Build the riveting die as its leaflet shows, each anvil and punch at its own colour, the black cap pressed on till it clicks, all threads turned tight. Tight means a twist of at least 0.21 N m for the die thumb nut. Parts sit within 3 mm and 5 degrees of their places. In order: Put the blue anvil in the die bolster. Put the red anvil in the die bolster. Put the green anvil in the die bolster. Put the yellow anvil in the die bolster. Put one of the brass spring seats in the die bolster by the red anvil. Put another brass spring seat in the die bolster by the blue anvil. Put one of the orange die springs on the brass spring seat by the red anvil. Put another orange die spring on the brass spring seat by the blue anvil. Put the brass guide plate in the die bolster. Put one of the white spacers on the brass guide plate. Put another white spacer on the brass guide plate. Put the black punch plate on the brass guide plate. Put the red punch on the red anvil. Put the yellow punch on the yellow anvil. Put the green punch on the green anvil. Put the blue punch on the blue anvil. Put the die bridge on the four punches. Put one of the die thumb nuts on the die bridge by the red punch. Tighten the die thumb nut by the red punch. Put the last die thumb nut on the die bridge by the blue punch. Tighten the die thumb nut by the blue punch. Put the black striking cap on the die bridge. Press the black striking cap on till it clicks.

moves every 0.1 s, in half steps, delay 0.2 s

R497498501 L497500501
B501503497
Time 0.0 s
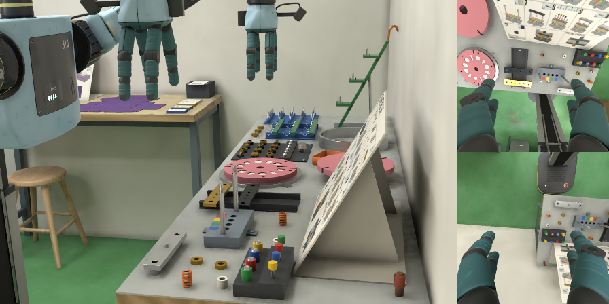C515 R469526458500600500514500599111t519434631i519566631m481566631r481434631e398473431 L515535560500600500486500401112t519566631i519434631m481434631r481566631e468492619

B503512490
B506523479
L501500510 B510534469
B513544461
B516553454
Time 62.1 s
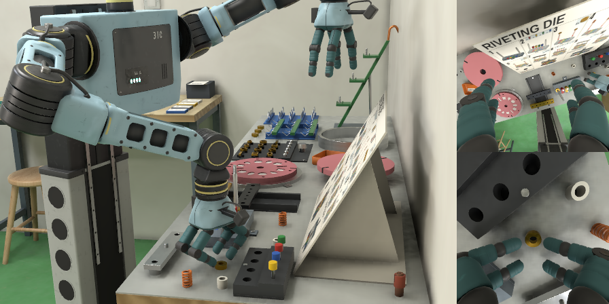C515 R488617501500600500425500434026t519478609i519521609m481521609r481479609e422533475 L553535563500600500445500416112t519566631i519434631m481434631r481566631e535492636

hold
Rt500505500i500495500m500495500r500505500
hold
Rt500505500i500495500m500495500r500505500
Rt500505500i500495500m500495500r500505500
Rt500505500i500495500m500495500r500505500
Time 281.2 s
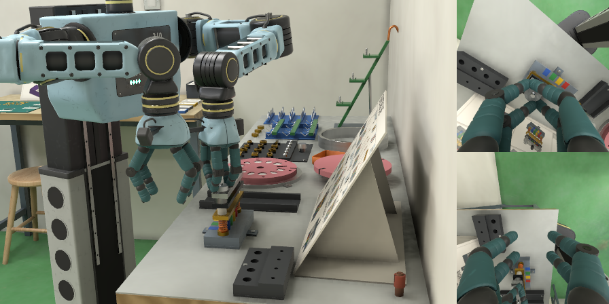C515 R470575482500600500403500522044t519469631i519530631m481530631r481470631e393516475 L492584522500600500484500599000t520500628i519490632m481501627r481511632e522520592

hold
L499504502t499497499i500513494
hold
hold
Lr500487494
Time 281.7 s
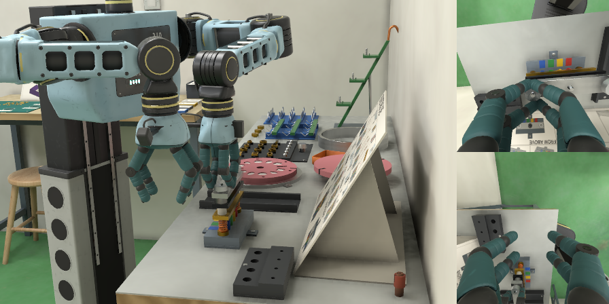C515 R469575482500600500403500522044t519469631i519530631m481530631r481470631e393516475 L492584522500600500533500594000t519503629i519493631m481502626r481508631e522520593

L499500504t500497499i500511495m500501500r500489495
L499498502t500505501i500502498m500492503r500498498
L499490502t500513502i500493500m500483505r500507500
L499478502t500515502i500489500m500480505r500511500
L499474502t500512501m500482503
L499480504m500491501
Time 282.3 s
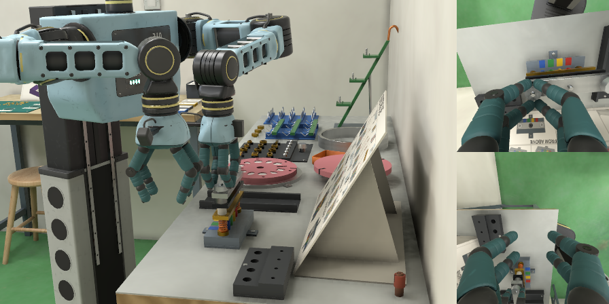C515 R470575482500600500403500522044t519469631i519530631m481530631r481470631e394516475 L492583522500600500533500594010t519514631i519487631m481489630r481513631e522520592

Lt500502500m500497500
hold
L501498503
hold
hold
Lt500506502i500493502m500494502r500507502
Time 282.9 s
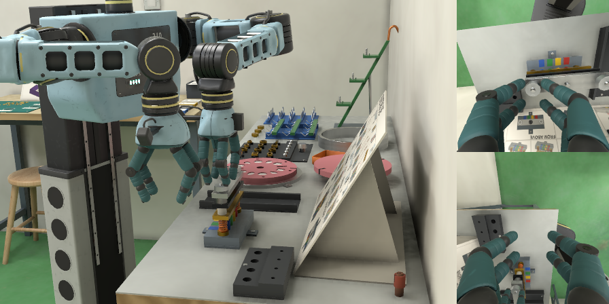C515 R469574483500600500403500522044t519469631i519530631m481530631r481470631e394516475 L492580522500600500533500595022t519520631i519481631m481481631r481519631e522519593

Lt500521504i500478504m500478504r500522504
Lt500533502i500463502m500463502r500533503
Lt500538498i500464499m500461499r500539499
Lt500527496i500471496m500471496r500529496
hold
hold
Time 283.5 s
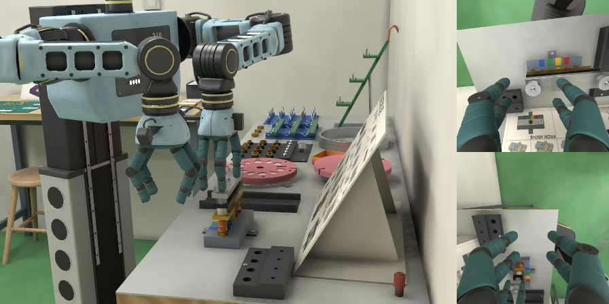C515 R469574483500600500403500522044t519469631i519530631m481530631r481470631e394516475 L492580522500600500533500595095t519557634i519446634m481444634r481554634e522519593

hold
L501498503500484500500t500495500i500505500m500505500r500495500
L502498504500468500500t500488500i500512500m500512500r500488500
L502498504500454500500r500488500
L504498505500448500500t500489499i500510499m500510499r500489499
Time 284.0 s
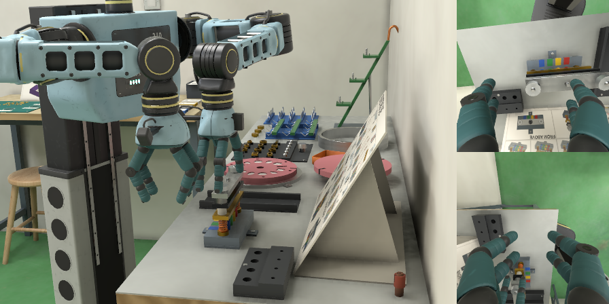C515 R469574483500600500403500522044t519469631i519530631m481530631r481470631e394516475 L492580522500600500529500596109t519562632i519437632m481437632r481562631e522519593

L504500505500448500500t500489499i500510499m500510499r500489499
L505500503500448500500t500489495i500511498m500511498r500488494
L504500505500448500500t500487487i500512491m500512491r500487488
L504498505500446500500t500483483i500515486m500515486r500483483
L504498508500446500500t500486485i500516483m500516483r500486485
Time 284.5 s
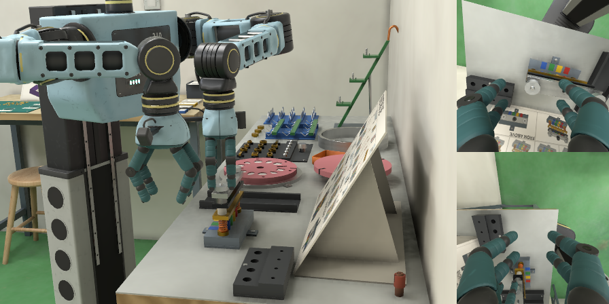C515 R469574483500600500403500522044t519469631i519530631m481530631r481470631e394516475 L493580523500600500494500600072t519543628i519454630m481454630r481543628e523518593

L504498508500448500500t500490490i500512487m500512487r500489489
L504500508500448500500t500492495i500509490m500509490r500492493
L502500508500448500500t500495497i500508494m500508494r500492496
L502498508498448499500t500497499i500507497m500507497r500498498e502488504
L501498510498448499500t500497499i500503498m500503498r500496499
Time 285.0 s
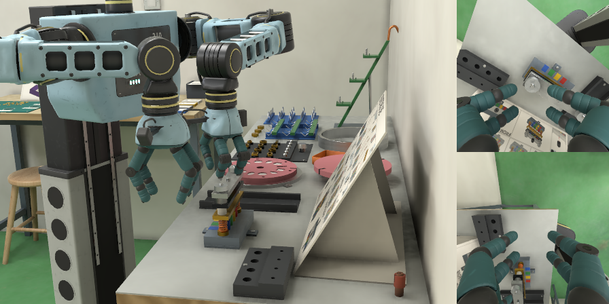C515 R469574483500600500403500522044t519469631i519530631m481530631r481470631e394516475 L494580523500600500458500591034t519524610i519474611m481474611r481525610e523518594

L501498510500448500500t500499500i500501499m500501499r500499499
L498498511500446500500t500497499i500504498m500504498r500495498
L498500511500446500500t500500501i500501500m500501500r500499500
L498500511500448500500t500498499i500503499m500503499r500497499
L498500511500448500500t500500501i500500501m500500501r500501501
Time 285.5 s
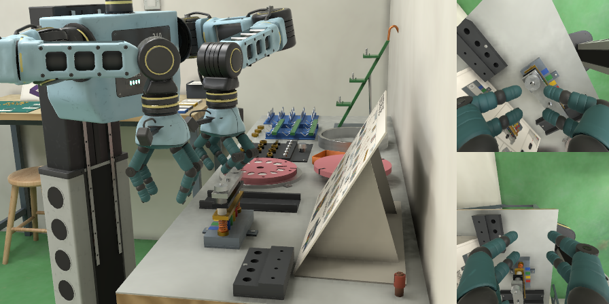C515 R469574483500600500403500522044t519469631i519530631m481530631r481470631e393516475 L494580525500600500428500569024t519520609i519480608m481480608r481520608e524516595

L498498511500448500500
L496498509500448500500r500501501
L495498511500448500500
L493504510500446500500t500500499
L493510510500450500500
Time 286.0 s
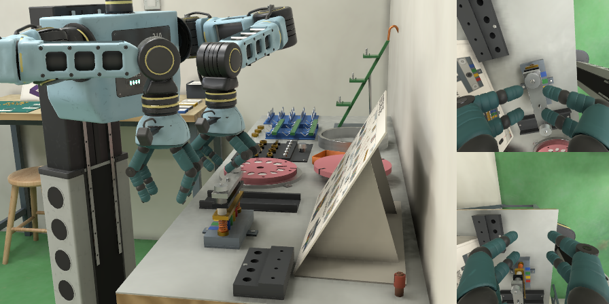C515 R469574483500600500403500522044t519469631i519530631m481530631r481470631e393516475 L493580526500600500408500538024t519520610i519480609m481480609r481520609e525515596

L493520507500464500500
L497530505
L498534503
L501534503
L498524503
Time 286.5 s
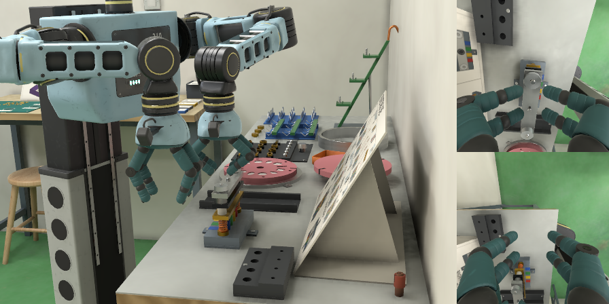C515 R469574483500600500403500522044t519469631i519530631m481530631r481470631e394516475 L492584527500600501401500512024t519520609i519480609m481480609r481520609e525517595

hold
hold
hold
hold
L501500503t500495500i500505500m500505500r500495500
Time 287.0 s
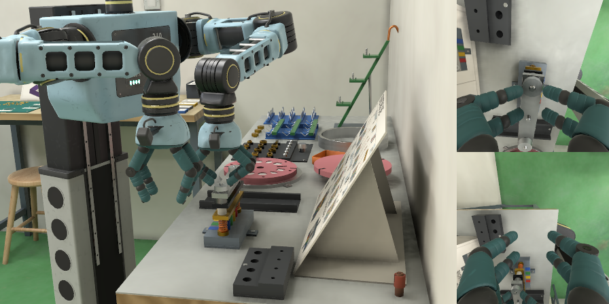C515 R469574483500600500403500522044t519469631i519530631m481530631r481470631e393516475 L492588527500600501401500512024t519520609i519480609m481480609r481520609e525518595

L501502503
Li500505500m500505500r500495500
Lt500495501i500499500m500505500r500495500
Lt500500501m500505500r500495500
Lm500505500r500495500
Lt500501499m500505500r500495500
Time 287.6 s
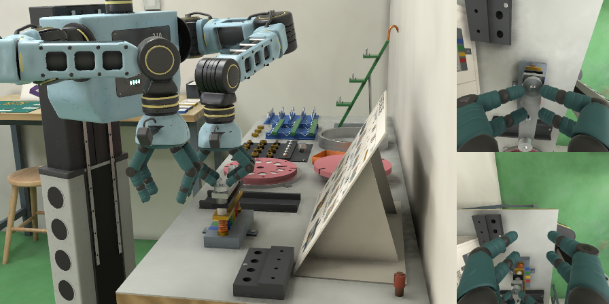C515 R469574483500600500403500522044t519469631i519530631m481530631r481470631e393516475 L492588527500600500401500512018t519515609i519481610m481486609r481514609e525518595

Lt500501500m500505500r500495500
Lm500505500r500495500
Li500501500m500501500r500499500
Lt500496498i500507496m500505496r500495496
Lt500491495i500514492m500511491r500489491
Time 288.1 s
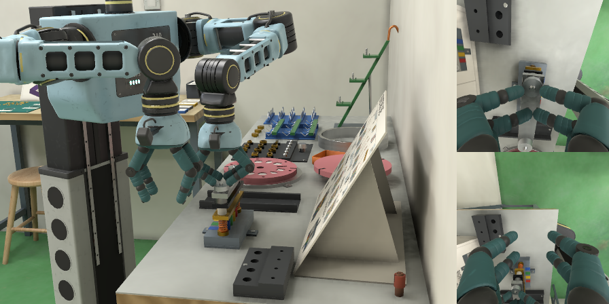C515 R469574483500600500403500522044t519469631i519530631m481530631r481470631e394516475 L492588527500600500401500512018t519516609i519482609m481493609r481507609e525519595

Lt500489492i500517488m500514487r500486487
hold
L501506503t500489492m500512489r500488489
L501512503
L503516502500514500500
L507516500500540500500
L510516499500564500500
L514514497503580499500
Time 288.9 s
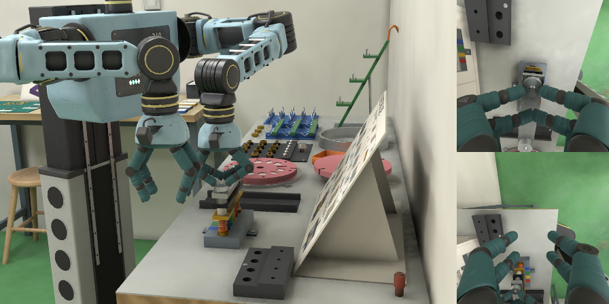C515 R469574483500600500403500522044t519469631i519530631m481530631r481470631e394516475 L492588527500600499401500516016t519515608i519483608m481495607r481505607e525519595

L514514497503586499500
L513514494503588499500
L512512493503590499500
L510512492503590499500
L511512491501592498500
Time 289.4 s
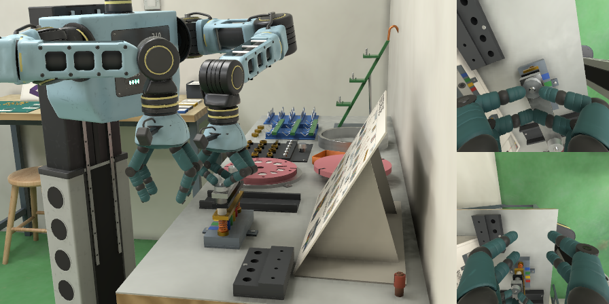C515 R469574483500600500403500522044t519469631i519530631m481530631r481470631e394516475 L494588526500600499423500564015t519515607i519483607m481495607r481505607e525520596

L509512489501592498500
L506512492501578498500
L502512494502552497500
hold
hold
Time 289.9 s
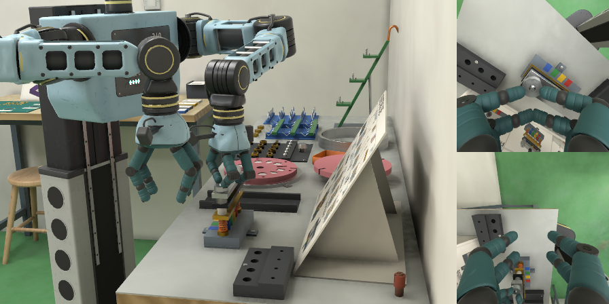C515 R470574483500600500402500522044t519469631i519530631m481530631r481470631e394516475 L497588524499600499469501595017t519516607i519483607m481495607r481505607e524521595

hold
hold
L496506502501502498500t500491495i500512493m500509492r500491492
L499498504501500498500t500497499i500504498m500503498r500497498
L501484506501498498500t500501500i500499500m500499500r500501500
L505472511501496498500t500503500i500497500m500497500r500503500
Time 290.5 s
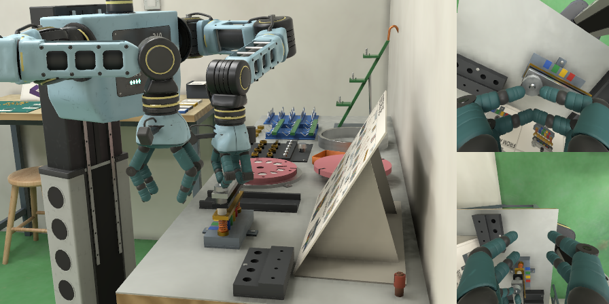C515 R470574483500600500403500522044t519469631i519530631m481530631r481470631e393516475 L497588524499600499475500597017t519516607i519483607m481495607r481505607e525521595

L519470532501482498500t500506500i500495500m500495500r500505500
L538476559501466498500t500505501i500495501m500487501r500513501
L560486590500446500500t500502501i500499501m500488501r500512501
L577492612500432500500t500500501
L584498626502422501500t500500501i500501501m500495500r500505500
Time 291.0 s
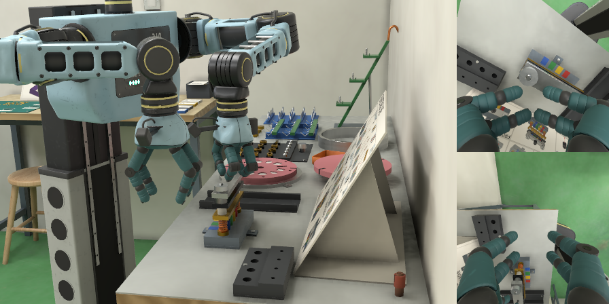C515 R469574482500600500403500522044t519469631i519530631m481530631r481470631e393516475 L501584529500600500464500593026t519521608i519478608m481486608r481514608e530518602

L587500633502418501500e552484631
L587502635502416501500
L587502635502416501500
L589504637502414501500
L589506637503414499500
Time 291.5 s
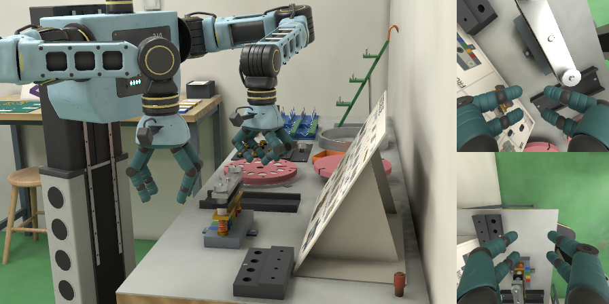C515 R470574483500600500403500522044t519469631i519530631m481530631r481470631e393517475 L518584554500600499421501561026t519521609i519479609m481479609r481521609e541515630

L590506635503414499500
L590508635503414499500
L590508635502416501500
L589510634502416501500e462512626
L583510628502422501500e457512611
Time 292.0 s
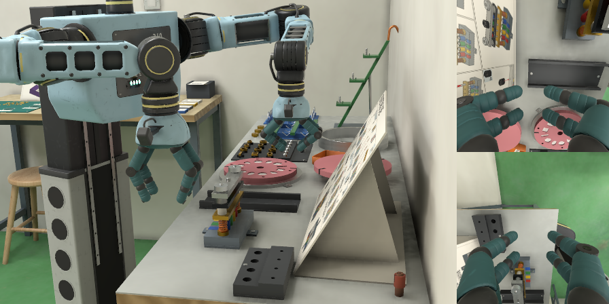C515 R470574483500600500403500522044t519469631i519530631m481530631r481470631e393517475 L536585580500600499400500507026t519521609i519479609m481479609r481521609e539517659

L575512618503426499500e457512594
L565512601503438499500e461510573
L554512582503448499500
L539512560501462498500
L527512542501474498500
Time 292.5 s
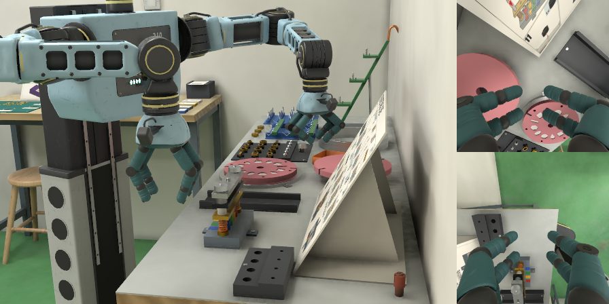C515 R470574483500600500403500522044t519469631i519530631m481530631r481470631e393516475 L551587604499600499409499458026t519521609i519479609m481479609r481521609e531519678

L515508524501484498500
L506504513
hold
hold
hold
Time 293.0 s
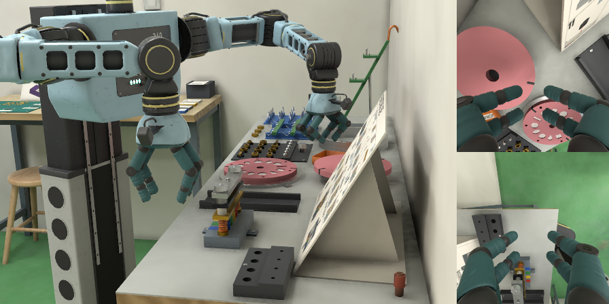C515 R470574483500600500403500522044t519469631i519530631m481530631r481470631e393516475 L556589611500600500417500444026t519521609i519479609m481479609r481521609e528520681

hold
hold
L498500499
hold
L498500499
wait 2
Lt500502503i500498503m500498503r500502503
Lt500511513i500489513m500489513r500511513
Lt500525520i500472521m500473521r500527521
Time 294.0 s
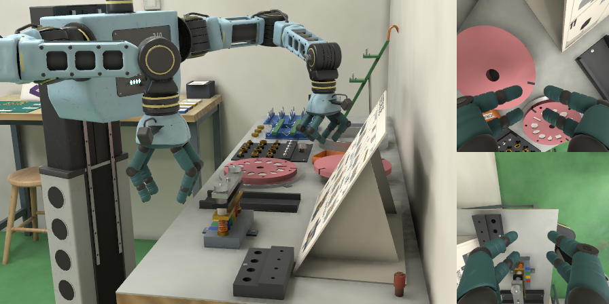C515 R470574483500600500403500522044t519469631i519530631m481530631r481470631e393516475 L556589611500600500417500444026t519521609i519479609m481479609r481521609e529520681

Lt500538518i500462519m500462519r500538519
Lt500532509i500467511m500467511r500533511
Lt500519502i500481503m500481503r500519503
Lt500507500i500490500m500490500r500510500
hold
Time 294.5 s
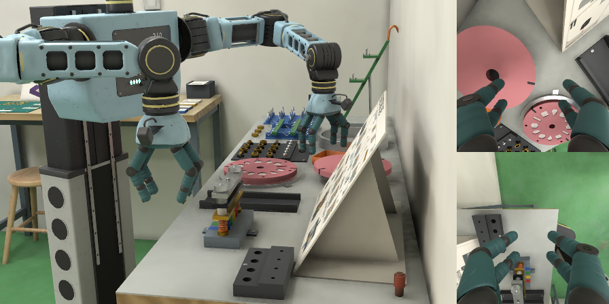C515 R470574483500600500403500522044t519469631i519530631m481530631r481470631e393516475 L556589611500600500417500444105t519562632i519440632m481441632r481560632e529520681

Lt500501500
L503496507500496500500t500488500i500511500m500511500r500489500
L513494521500488500500
L529494546500472500500t500490499i500510499m500511499r500490499
L549498574500454500500t500491499i500509499m500510499r500491499
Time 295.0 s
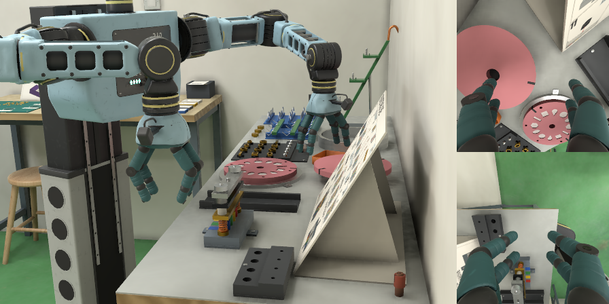C515 R470574483500600500403500522044t519469631i519530631m481530631r481470631e393516475 L557589611500600500418500442098t519556632i519442632m481442632r481558632e528520682

L566504599500436500500t500490499i500510499m500510499r500490499
L578510617500426500500t500489500i500511500m500512500r500489500
L585516629500420500500t500488500i500512500m500512500r500488500
L587520633501418498500t500494500i500512500m500512500r500488500
L587524633501416498500t500495500i500505500m500505500r500495500
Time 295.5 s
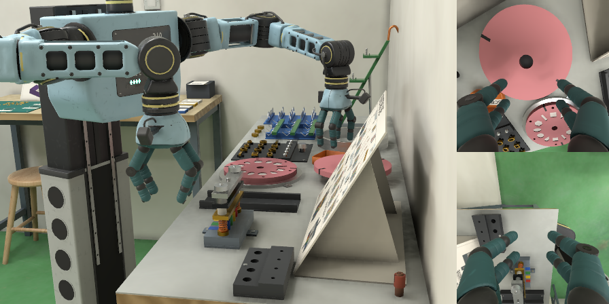C515 R470574483500600500403500522044t519469631i519530631m481530631r481470631e393516475 L570590630499600499449499414069t519541631i519456631m481458631r481544631e522522689

L587528633503416499500t500496500i500505500m500504500r500495500
L583532628503420499500t500497500i500503500m500504500r500497500
L577536619501426498500t500493499i500511499m500511499r500489499
L566540602502436497500t500497500i500504500m500504500r500496500
L555542583502448497500t500501500i500499500m500499500r500501500
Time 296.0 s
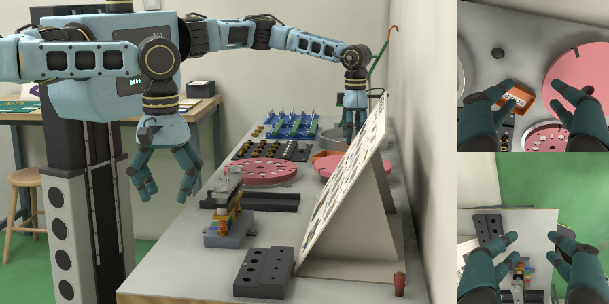C515 R470574483500600500403500522044t519469631i519530631m481530631r481470631e393516475 L587596656499600499503499400052t519534631i519466631m481467631r481534631e521523690

Re502500501 L539540560502462497500t500503500i500497500r500503500e524502475
L523536534502476497500t500502500
L511528517i500499500m500498500r500501500
L503516507
hold
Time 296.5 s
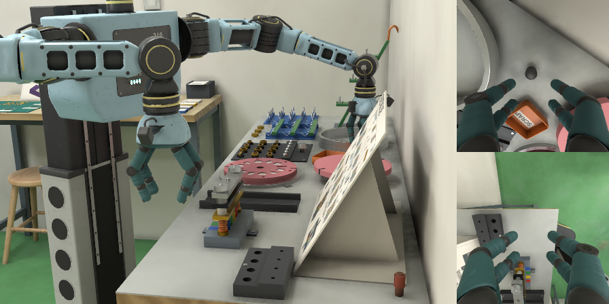C515 R470574483500600500403500522044t519469631i519530631m481530631r481470631e393516475 L595604668500600499529500404053t519535631i519466631m481466631r481534631e524524686

hold
hold
L499516502t500494500i500506500m500506500r500494500
L499532502t500488500i500512500m500512500r500488500
L501538503t500488500i500512500m500512500r500488500
L499534502t500488500i500512500m500512500r500488500
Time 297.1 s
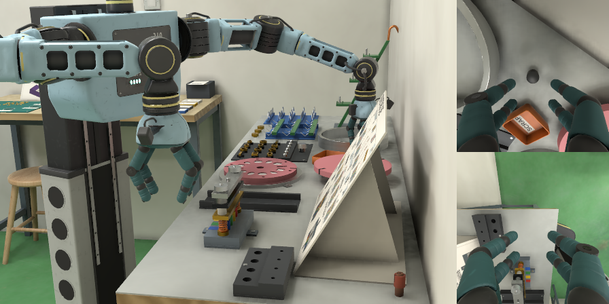C515 R470574483500600500403500522044t519469631i519530631m481530631r481470631e393516475 L595606669500600500529500404047t519532631i519468631m481468631r481532631e525525685

L499524502t500499500i500503500m500503500r500497500
L497516501t500495499i500509498m500509498r500491498
L498508499t500499500i500502500m500502500r500498500
Lt500493498i500509497m500509497r500491497
Lt500490497i500515495m500513495r500486495
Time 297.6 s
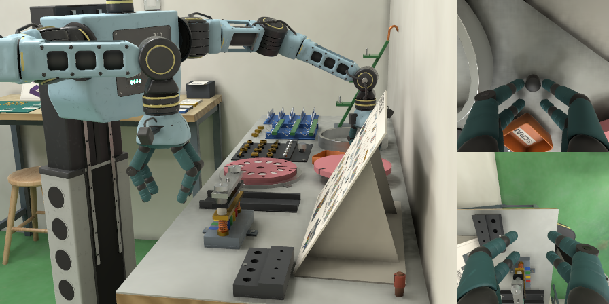C515 R470574483500600500403500522044t519469631i519530631m481530631r481470631e393516475 L595612669500600500529500404022t519520631i519481631m481482630r481518630e527526683

L497498501t500488495i500518492m500516493r500484493
L497486501t500489496
L495470497500502500500t500488496i500519492m500508497r500493497
L482452481500510500500i500519493m500506498
L464438457500520500500
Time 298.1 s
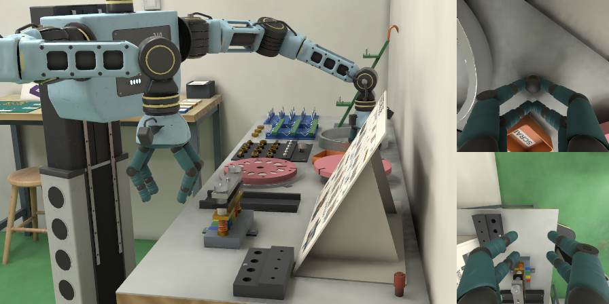C515 R470574483500600500403500522044t519469631i519530631m481530631r481470631e394516475 L595612669500600500529500404018t519517630i519483630m481494626r481506626e526526684

L441434429500534500500
L422434407500544500500
L410440390499552502500
L403444382501558503500
L399450377501560503500
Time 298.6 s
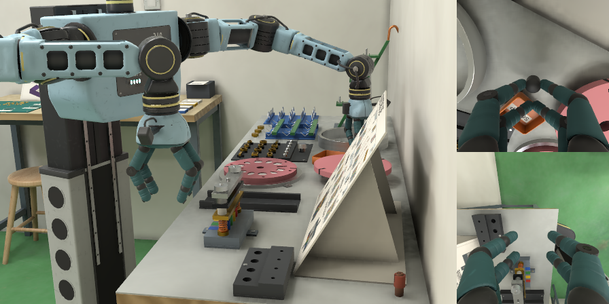C515 R470574483500600500403500522044t519469631i519530631m481530631r481470631e394516475 L586600657501600500511500401018t519517630i519483631m481494627r481506626e519523691

L397454373499560502500
L395458372499560502500
L395462372499562502500
Re499500502 L394464374499562502500e537484462
L394466374501562503500
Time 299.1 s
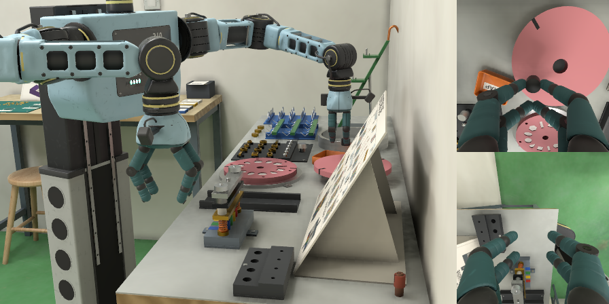C515 R470574483500600500403500522044t519469631i519530631m481530631r481470631e394516475 L567591632501600500470501405018t519517630i519483631m481494627r481506626e520523691

L393468373501562503500
L394470371499562502500
L394472371499564502500
L393472373498564503500e559474393
L393474373498564503500e556470374
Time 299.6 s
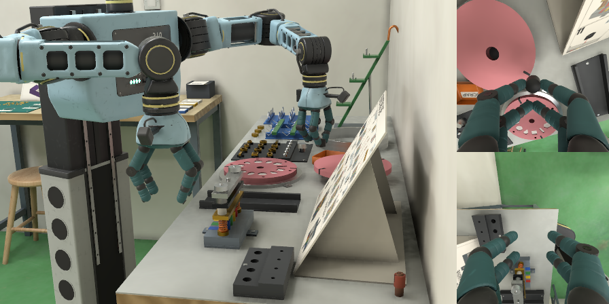C515 R470574483500600500403500522044t519469631i519530631m481530631r481470631e394516475 L547584606501600501433501426018t519517630i519483631m481494627r481506626e531519678

L391476372499562502500e549468362
L391478372499562502500e538470352
L392480370499562502500
L392482370499562502500
L391484372498564503500
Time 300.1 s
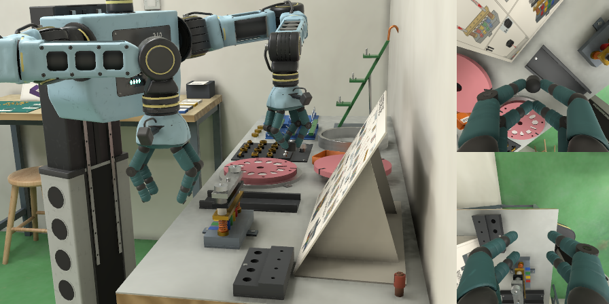C515 R470574483500600500403500522044t519469631i519530631m481530631r481470631e394517475 L526579580501600501408501461018t519517630i519483631m481494627r481506626e540513651

L393488373498564503500
L393492376498562503500
L404498388499554502500
L417504404497546501500
L441514434497534501500
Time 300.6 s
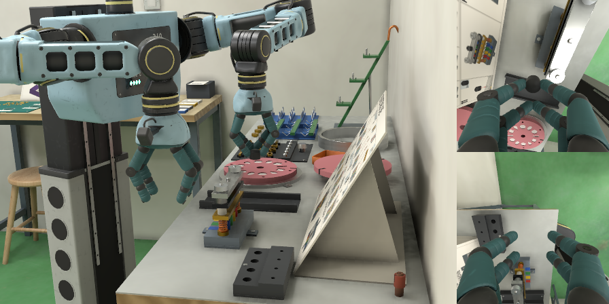C515 R470574483500600500403500522044t519469631i519530631m481530631r481470631e393517475 L506577554500600501400500503018t519517630i519483631m481494627r481506626e538512619

L463520461
L481518482497512501500
L490512493
hold
hold
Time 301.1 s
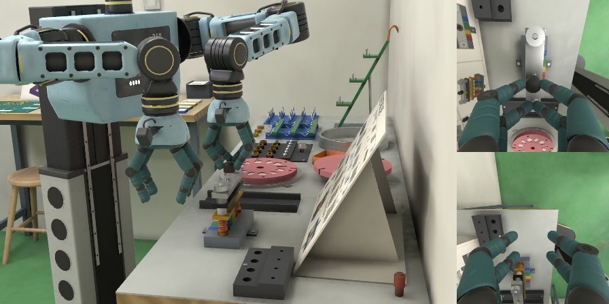C515 R469574483500600500403500522044t519469631i519530631m481530631r481470631e394517475 L497580543501600501402500522018t519517630i519483631m481494627r481506626e533514608

L499500502499500502500
Li500520491
hold
hold
hold
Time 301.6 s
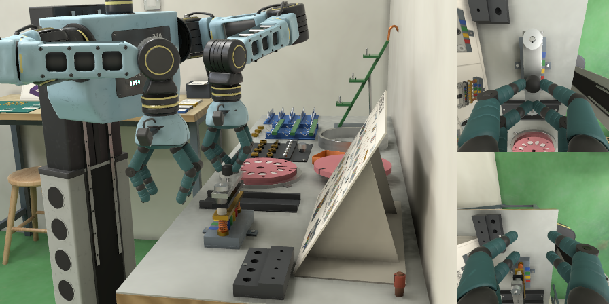C515 R469574483500600500403500522044t519469631i519530631m481530631r481470631e393517475 L496580542500600500403500523018t519517630i519483631m481494627r481506626e533514608

hold
L499498504
hold
hold
L499500504
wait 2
L501504503
L501508503
L501512503
L501514503
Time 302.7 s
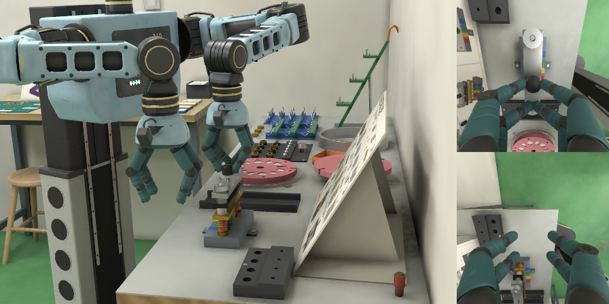C515 R469574483500600500403500522044t519469631i519530631m481530631r481470631e393517475 L496581543500600500403500523018t519517630i519483631m481494627r481506626e534515609

L499514502
L499514502
hold
hold
hold
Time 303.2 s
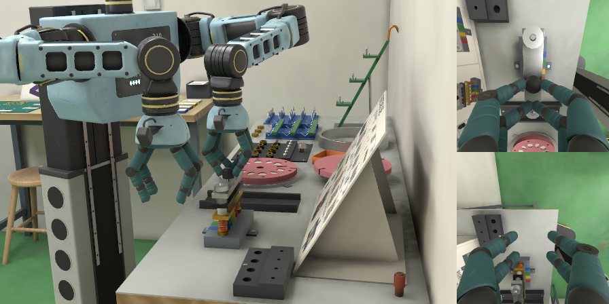C515 R469574483500600500403500522044t519469631i519530631m481530631r481470631e393517475 L496583543500600500403500523017t518517630i519484630m481494627r481506626e534515609

L499494502
L499482502
L498482503
L499484504
hold
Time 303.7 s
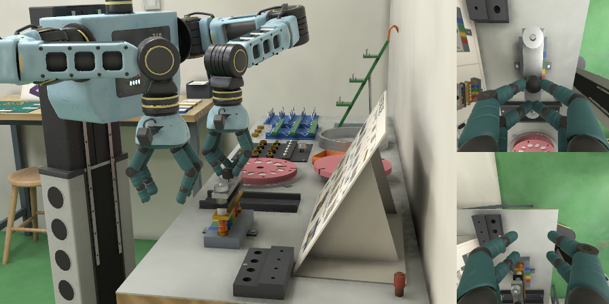C515 R470575482500600500403500522044t519469631i519530631m481530631r481470631e393517475 L496582542500600500403500523018t518518630i519484630m481494627r481506626e534515609

hold
hold
hold
L499504502
L500508500
L500512500
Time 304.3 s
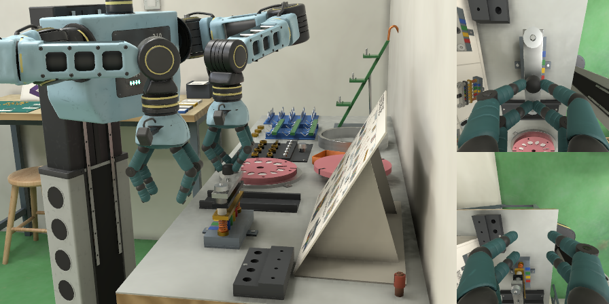C515 R470574482500600500403500522044t519469631i519530631m481530631r481470631e393517475 L496580543500600500403500523018t518518630i519484630m481494627r481506626e534514609

L501514503e498498496
L501514503e498498496
L501514503e499504497
Le499506497
hold
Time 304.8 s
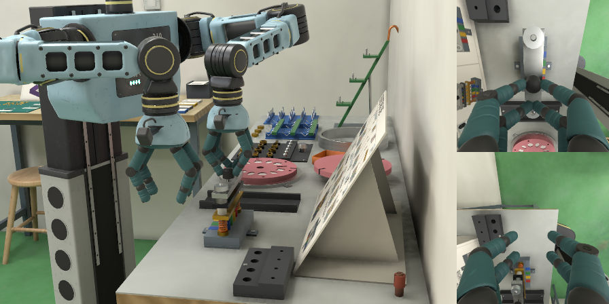C515 R469574483500600500403500522044t519469631i519530631m481530631r481470631e393517475 L497583543500600500403500523018t518517630i519484630m481494627r481506626e533514608

hold
hold
hold
hold
Lt500491497i500514494m500505498r500495498
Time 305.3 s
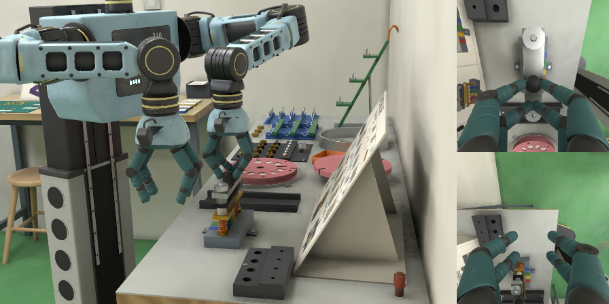C515 R469575482500600500403500522044t519469631i519530631m481530631r481470631e393516475 L496584542500600500403500523018t519518630i519484630m481494627r481506626e533515608

L499500504t500497499i500505498m500502499r500498499
Lt500501500i500499500m500499500r500501500
Lt500503500i500497500m500497500r500503500
Lt500504500i500496500m500496500r500504500
hold
Lm500493501r500507501
